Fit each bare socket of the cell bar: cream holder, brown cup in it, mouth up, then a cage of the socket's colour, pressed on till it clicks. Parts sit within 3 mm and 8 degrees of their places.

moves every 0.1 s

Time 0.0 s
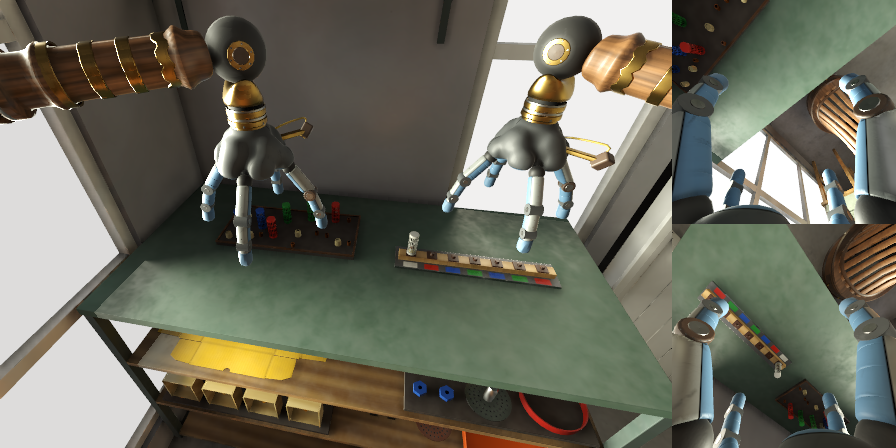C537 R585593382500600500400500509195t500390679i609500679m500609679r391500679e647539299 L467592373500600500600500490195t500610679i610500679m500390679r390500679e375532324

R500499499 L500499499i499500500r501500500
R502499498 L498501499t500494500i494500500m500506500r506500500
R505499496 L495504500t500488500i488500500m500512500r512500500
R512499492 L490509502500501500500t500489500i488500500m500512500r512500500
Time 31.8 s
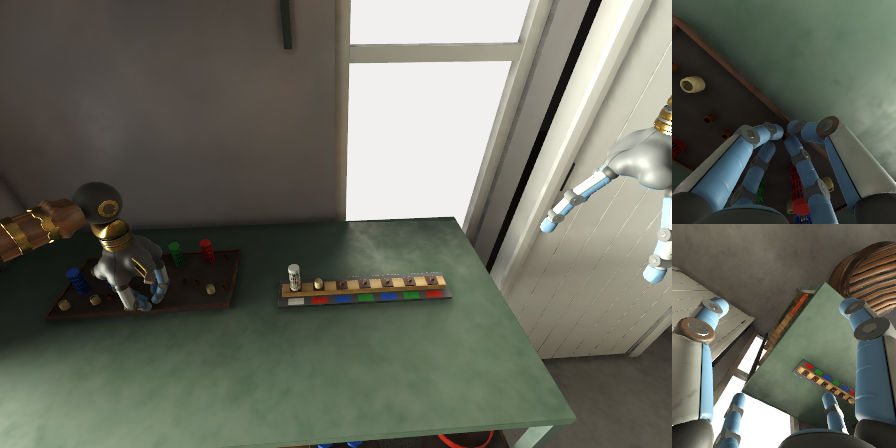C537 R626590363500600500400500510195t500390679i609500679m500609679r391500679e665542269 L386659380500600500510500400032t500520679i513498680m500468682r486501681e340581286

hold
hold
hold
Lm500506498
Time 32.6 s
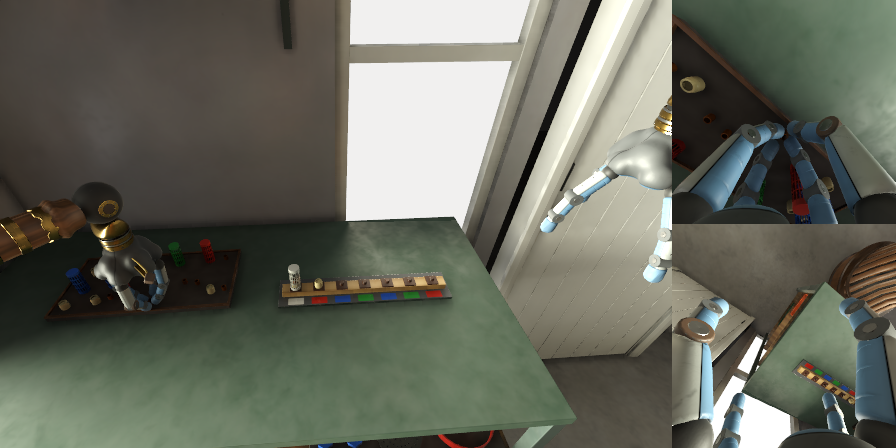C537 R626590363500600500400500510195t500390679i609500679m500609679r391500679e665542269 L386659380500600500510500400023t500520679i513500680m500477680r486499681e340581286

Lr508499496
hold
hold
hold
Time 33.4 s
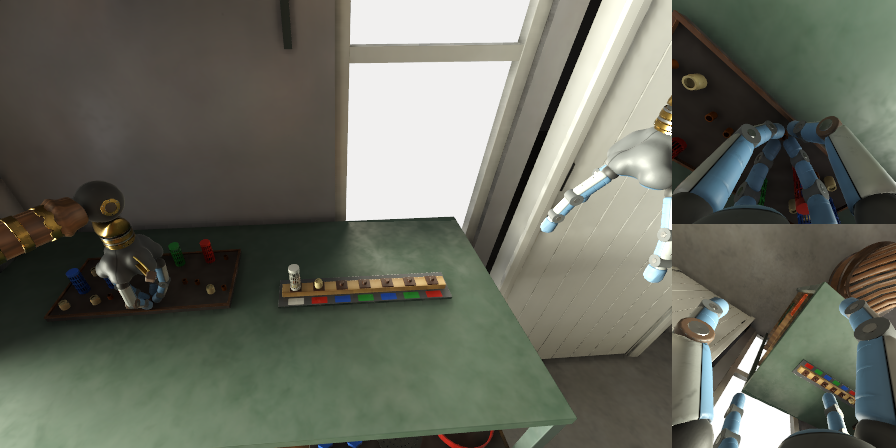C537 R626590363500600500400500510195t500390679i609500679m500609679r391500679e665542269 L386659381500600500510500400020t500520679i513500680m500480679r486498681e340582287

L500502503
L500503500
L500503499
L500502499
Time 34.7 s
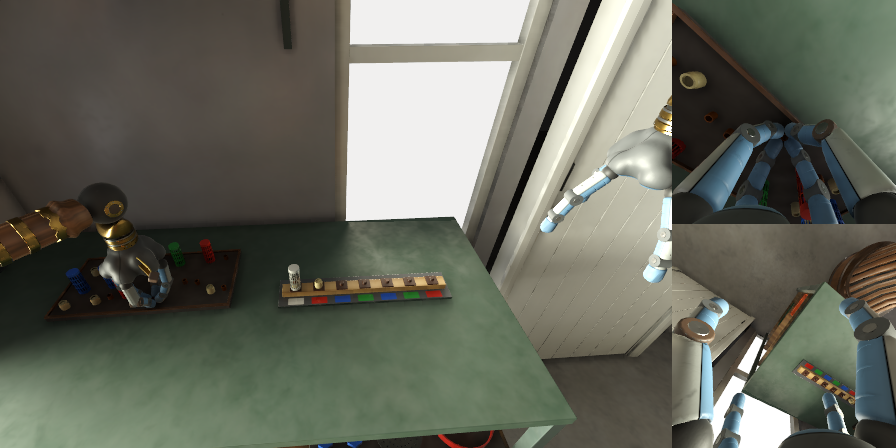C537 R626590363500600500400500510195t500390679i609500679m500609679r391500679e665542269 L386661382500600500510500400011t500515679i513500680m500484679r485500680e341583288

Lt500499500i497500499m500505500
Lm500503500
Lt500496498i492500496m500505497r508500496
Lt500492496i488500493m500508494r512500494
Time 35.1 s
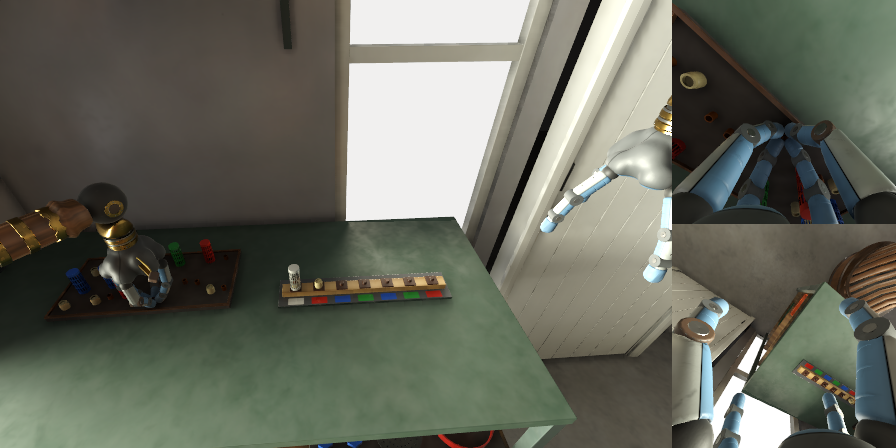C537 R626590363500600500400500510195t500390679i609500679m500609679r391500679e665542269 L386661382500600500510500400009t500515679i513500680m500487680r486500680e341583288

Lt500490495i484500491m500512493r515500492
Lm500511493
Li486501492r515500492
hold
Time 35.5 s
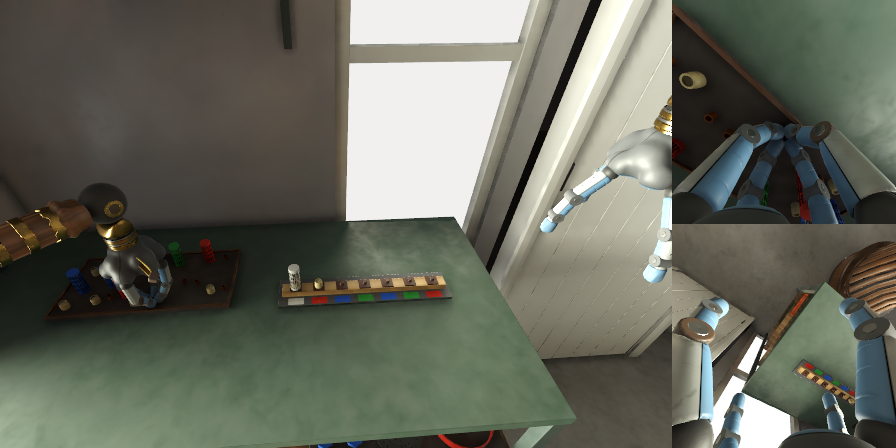C537 R626590363500600500400500510195t500390679i609500679m500609679r391500679e665542269 L386661382500600500510500400007t500513679i512500680m500487678r486500680e341583288

hold
L500495499
L501489499e501492504
L509484500500499500500e502489507
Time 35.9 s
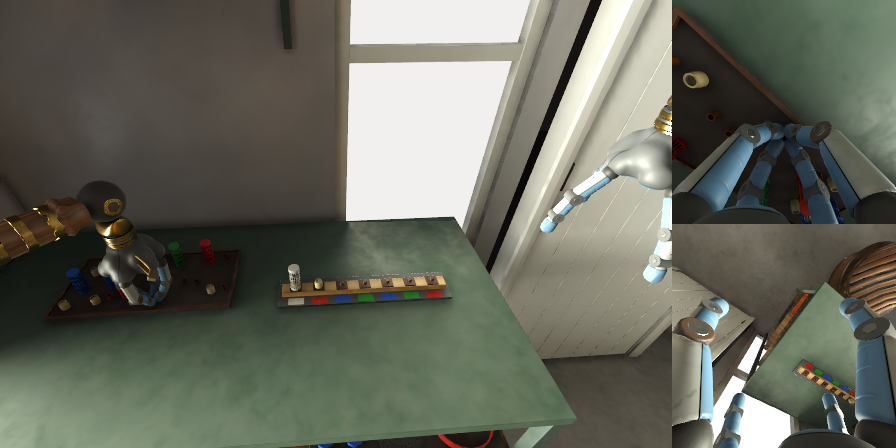C537 R626590363500600500400500510195t500390679i609500679m500609679r391500679e665542269 L386659382500600500510500400007t500513679i512500680m500487678r486500680e341581288

L520482501500497500500
L533482502500495500500
L544482503500492500500e512493525
L551483504500490500500e516492531
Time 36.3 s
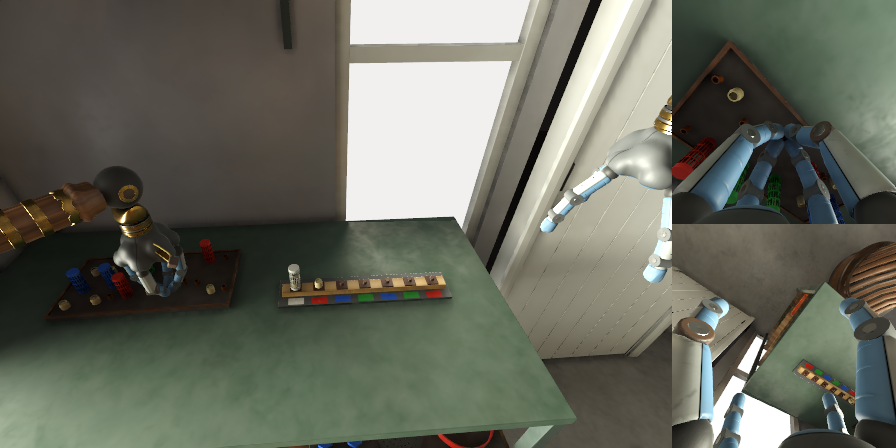C537 R626590363500600500400500510195t500390679i609500679m500609679r391500679e665542269 L397652383500600500516500401007t500513679i512500680m500487678r486500680e344577295

L553484504500489500500e518494532
L554485504500489499500e521495534
L553485504500489499500e523496534
L553486504500489500500e525496535
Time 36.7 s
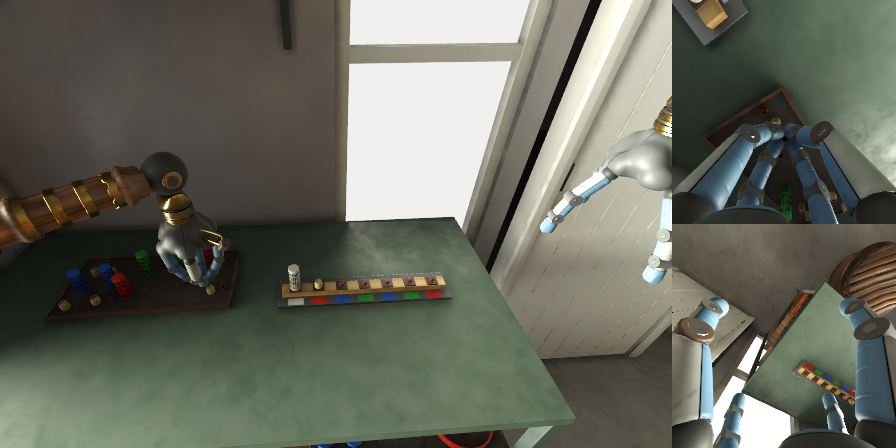C537 R626591363500600500400500510195t500390679i609500679m500609679r391500679e665543269 L423645386500600500534500406007t500513679i512500680m500487678r486500680e352575309

L553486504500489500500e528494535
Re499499503 L554486503500489499500e530495535
L554484504500489499500e531493533
L553488503500489499500e534497533
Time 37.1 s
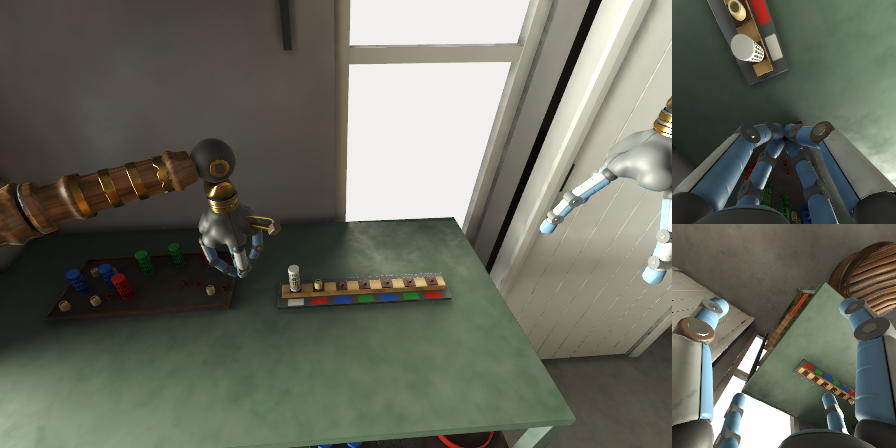C537 R626591363500600500400500510195t500390679i609500679m500609679r391500679e665542269 L446639388500600500550500413007t500513679i512500680m500487678r486500680e364572323

L553485504500489500500e538493533
L553488504500489500500e539495531
L554491504500489499500e542496530
L552499504500489499500e540501526
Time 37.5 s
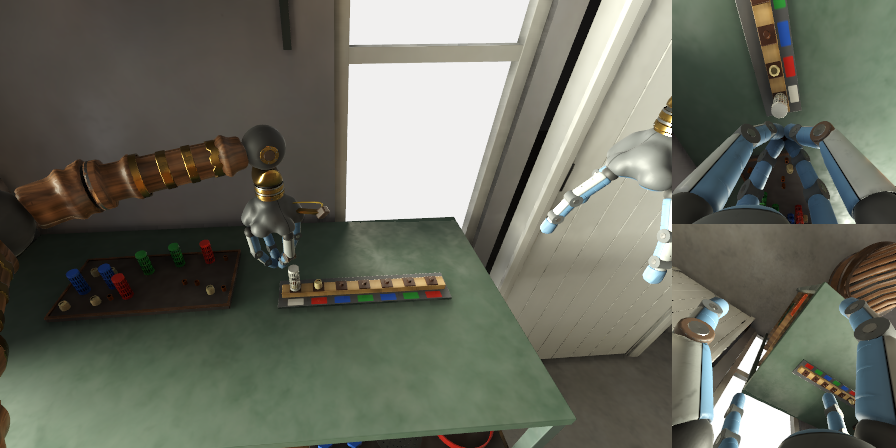C537 R626591363500600500400500510195t500390679i609500679m500609679r391500679e665542268 L470635390499600499564500423007t500513679i512500680m500487678r486500680e381569337

L548507503501490499500e539505523
L538519502501491500500e532511518
L527526502501493500500i486502492m501510495e524514512
L515529500501495499500e513517506
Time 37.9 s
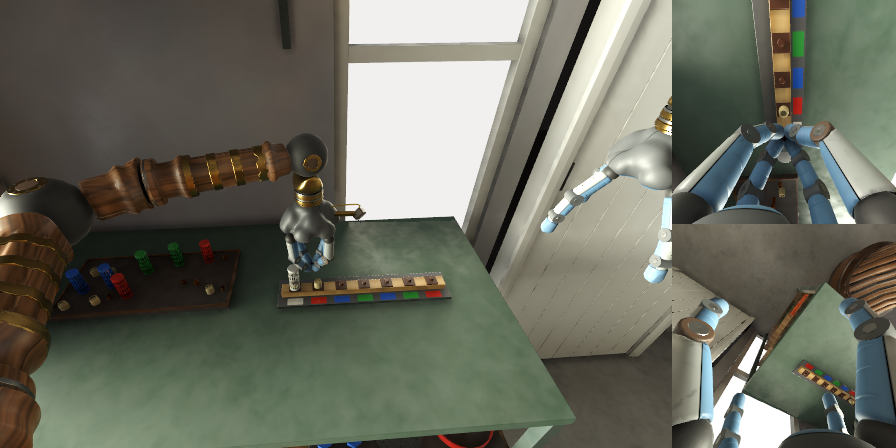C537 R625590363500600500400500510195t500390679i609500679m500609679r391500679e664542268 L488641392499600500574501433007t500513679i512500680m500487678r486500680e395571345

L506526499
L500518499
L499511499500500499500
hold
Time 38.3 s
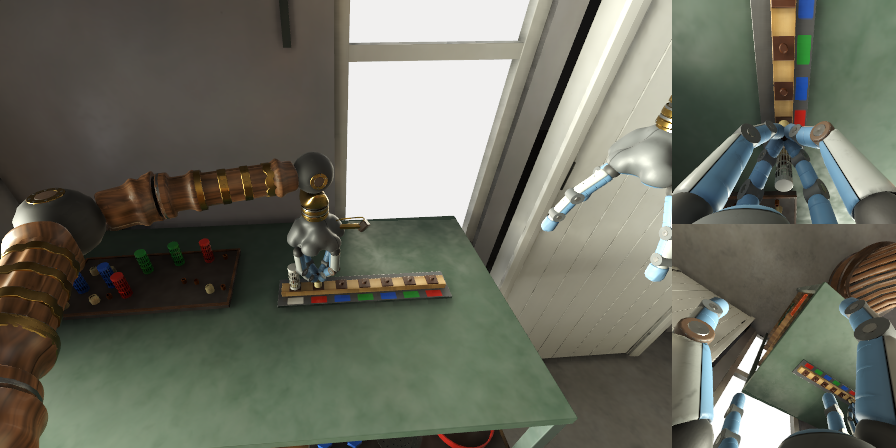C537 R625590363500600500400500510195t500390679i609500679m500609679r391500679e665541268 L490649392500600500576500434007t500513679i512500680m501487679r486500680e396576345

hold
L499499499
hold
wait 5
L498499499
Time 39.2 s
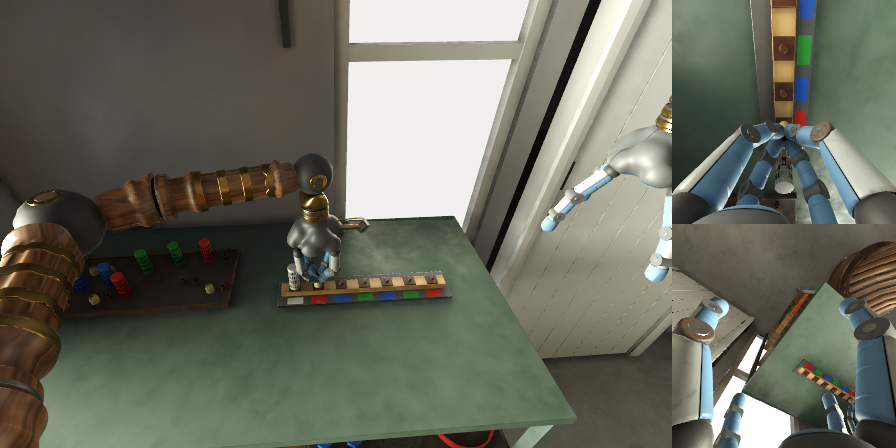C537 R625590363500600500400500510195t500390679i609500679m500609679r391500679e664541268 L490649392500600500576500434007t500513679i512500680m501487679r486500680e396576345

Lm499510494
hold
hold
L498501499
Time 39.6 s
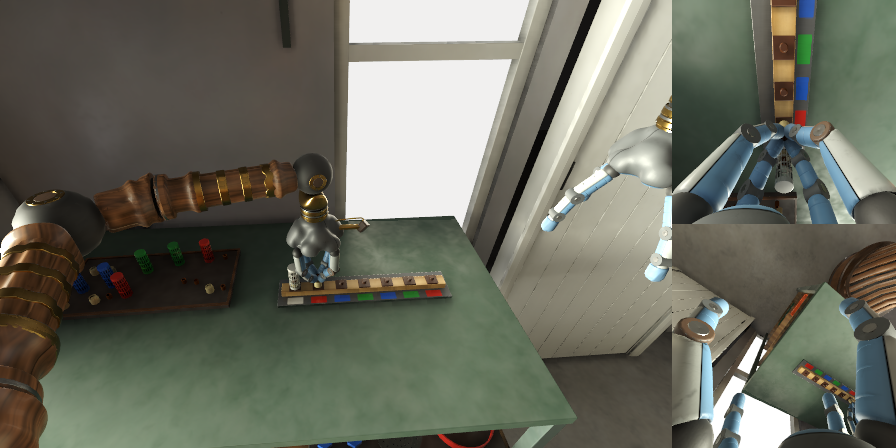C537 R625590363500600500400500510195t500390679i609500679m500609679r391500679e664541268 L490649392500600500576500434007t500513679i512500680m500487678r486500680e396576345

L498502500
L498503500
L499503499
L499503499
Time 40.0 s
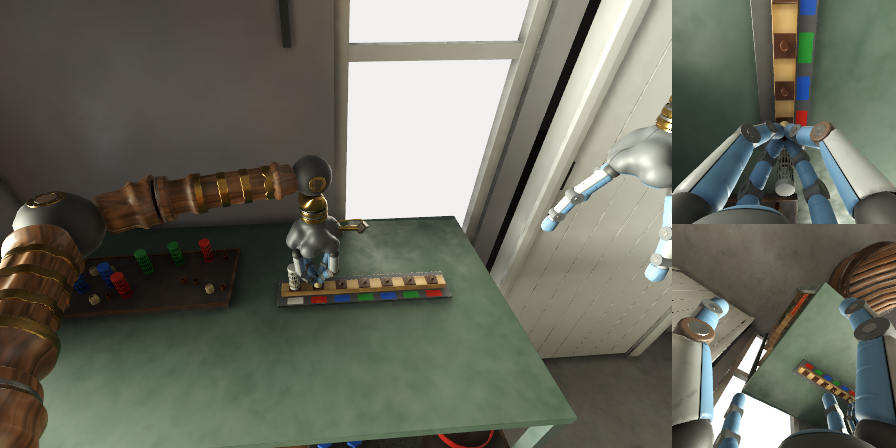C537 R625590363500600500400500510195t500390679i609500679m500609679r391500679e664541268 L489651392500600500575500434007t500513679i512500680m500487678r486500680e396577345

L499503499
L499503499
L499499499
hold
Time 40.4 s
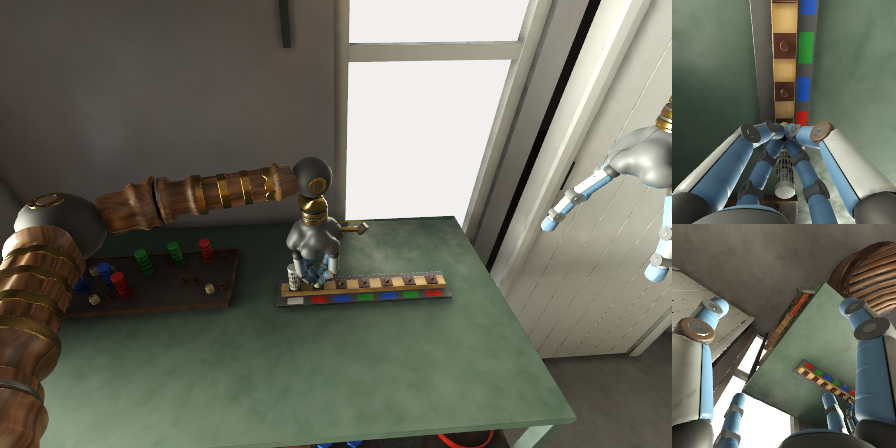C537 R625590363500600500400500510195t500390679i609500679m500609679r391500679e664542269 L489651392500600500575500434007t500513679i512500680m500487678r486500680e396578345

hold
Lt500491495i486501492m500509495r515501491
hold
hold
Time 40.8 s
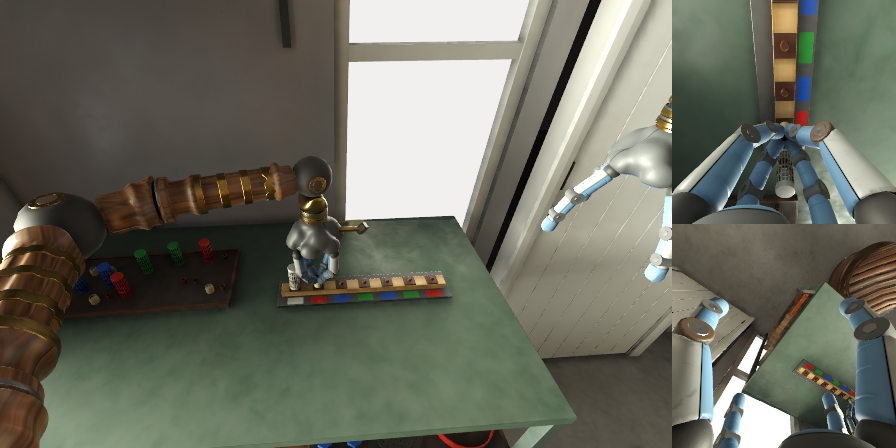C537 R625590363500600500400500510195t500390679i609500679m500609679r391500679e664541268 L489651392500600500576500434007t500513679i512500680m500487678r487500680e396578345

hold
L499500498
hold
L500499498
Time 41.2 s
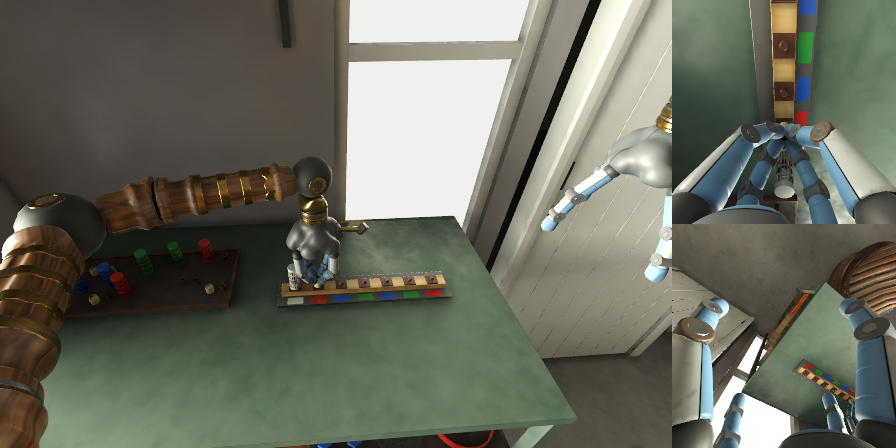C537 R625590363500600500400500510195t500390679i609500679m500609679r391500679e664541268 L489651392500600500576500434007t500513679i512500680m500487678r487500680e395578345

hold
hold
L499500499
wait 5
Lm501508496r515500492
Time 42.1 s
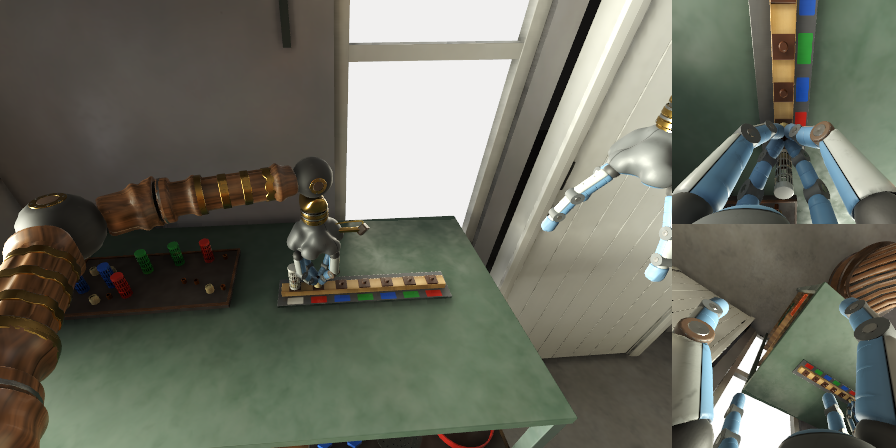C537 R625590363500600500400500510195t500390679i609500679m500609679r391500679e664541268 L490651392500600500576500434007t500513679i512500680m500487678r487500680e396578345

L499500501
L498500502
hold
L497499498
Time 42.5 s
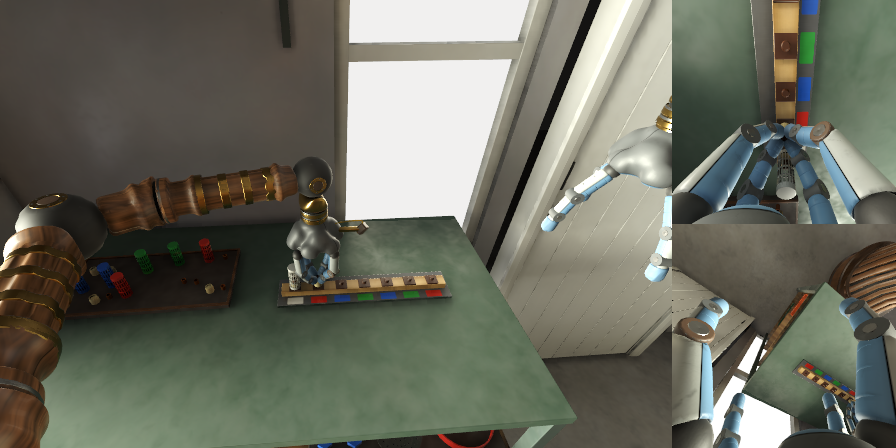C537 R625590363500600500400500510195t500390679i609500679m500609679r391500679e664541268 L489652392500600500575500434007t500513679i512500680m501487679r486500680e396578345

L497499497
L498499497
L500500497
L501500497
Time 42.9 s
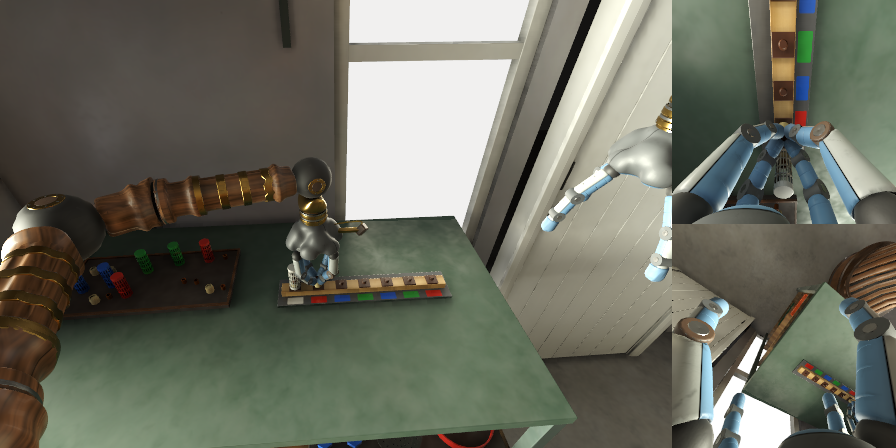C537 R625590363500600500400500510195t500390679i609500679m500609679r391500679e664541268 L489652392500600500576500434007t500513679i512500680m501487679r487500680e395578345

L501500497
L501500498
L501500499t500491495m500509495
L501500500
